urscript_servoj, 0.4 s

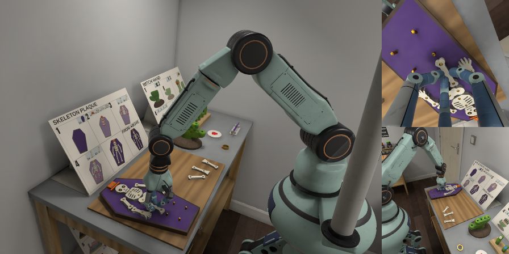R joints -26 39 103 -5 30 9, 433 224 46, 0 2 -100, 93 36 1, 7, tips 0 -11 145, 15 8 147, -7 2 145. Torso joints 278. Base. Camera 152 803 695, 28 -84 -47, -92 -37 11
servoj([-0.4470, 0.6873, 1.7942, -0.0898, 0.5300, 0.1496])
rq_move(242)
set_thumb([0.000, -0.011, 0.145])
set_index([0.015, 0.008, 0.147])
set_middle([-0.007, 0.002, 0.145])
set_torso([0.278])
set_base([0.000, 0.000, 0.0000])

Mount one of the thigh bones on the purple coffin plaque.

servoj([-0.4468, 0.6913, 1.7938, -0.0905, 0.5260, 0.1501])
rq_move(255)
set_thumb([0.001, -0.008, 0.143])
set_index([0.001, 0.000, 0.139])
set_middle([0.004, 0.003, 0.141])
set_base([0.000, 0.000, -0.0001])
